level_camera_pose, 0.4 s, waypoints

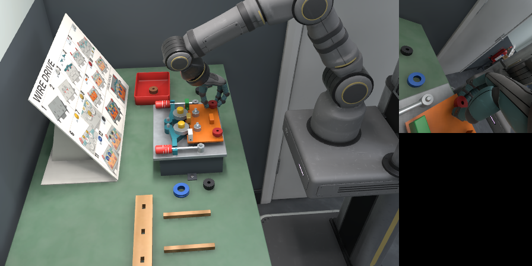R 36 657 883, 0 100 1, 88 -1 47, 20, tips 14 22 105, 20 54 106, 4 53 105. Base. Camera 1583, 0 66 76, 100 0 0
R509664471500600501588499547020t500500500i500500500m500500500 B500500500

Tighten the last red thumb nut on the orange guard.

R509665470500600500512500599027t500496500i500506500m500505500
